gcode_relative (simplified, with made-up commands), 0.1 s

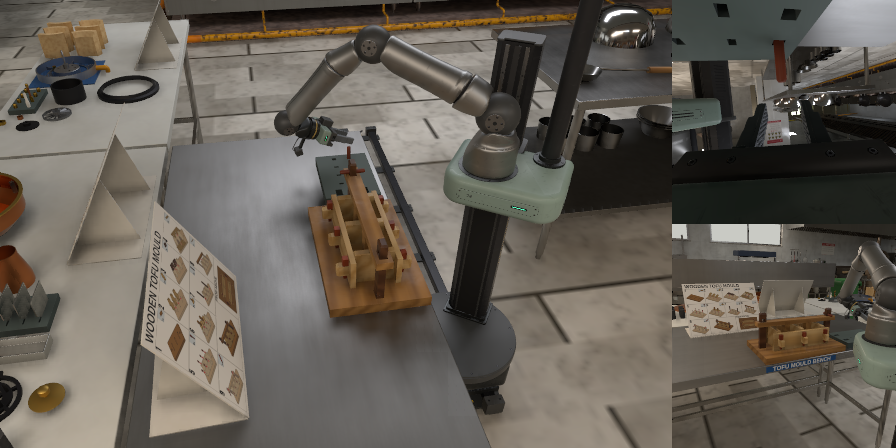R -12 -470 110, -70 57 -43, -63 -78 0, 38. Base. Camera 1421 211 969, -71 -36 -61, -45 90 -1

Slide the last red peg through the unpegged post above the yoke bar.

G91 G1 X-1.4 Y0.4 Z-8.3
